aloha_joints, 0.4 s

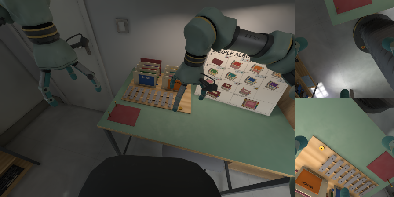R joints 100 31 -81 111 -121 125 127, 437 -117 227, 0 0 -100, 0 100 0, 128, tips 0 -72 147, 62 36 147, -62 36 147. L joints 115 53 -82 118 -113 135 -68, 377 255 307, 0 0 -100, 4 -100 0, 128, tips 0 72 147, 62 -36 147, -62 -36 147. Torso joints 404. Base. Camera 106 5 559, 68 4 -73, 5 -100 0
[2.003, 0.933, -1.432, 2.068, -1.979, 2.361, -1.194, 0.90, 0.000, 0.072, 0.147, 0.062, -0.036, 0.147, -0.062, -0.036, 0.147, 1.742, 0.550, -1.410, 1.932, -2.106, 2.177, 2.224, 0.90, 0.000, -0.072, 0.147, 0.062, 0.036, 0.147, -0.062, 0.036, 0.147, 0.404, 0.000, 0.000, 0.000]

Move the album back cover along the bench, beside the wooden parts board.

[1.751, 0.919, -1.429, 2.075, -2.110, 2.196, -0.805, 0.71, 0.000, 0.063, 0.147, 0.047, -0.028, 0.147, -0.048, -0.027, 0.147, 1.742, 0.550, -1.410, 1.932, -2.106, 2.177, 2.224, 0.72, 0.000, -0.062, 0.147, 0.048, 0.028, 0.147, -0.048, 0.028, 0.147, 0.404, 0.000, 0.000, 0.000]
